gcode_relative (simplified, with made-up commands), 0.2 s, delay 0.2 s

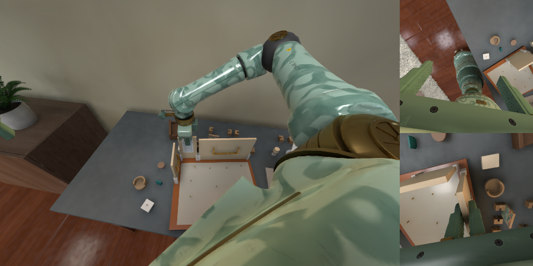R 418 -256 170, -1 -1 -100, 77 -64 0, 10. L 435 152 471, 0 0 -100, 0 -100 0, 110. Base. Head -41 49. Camera 101 -51 648, 50 -43 -75, -65 -76 0

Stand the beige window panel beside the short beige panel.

T1 G91 G1 X-0.3 Y-0.8 Z-4.5 A0.0 B0.0 C0.0 S0.0
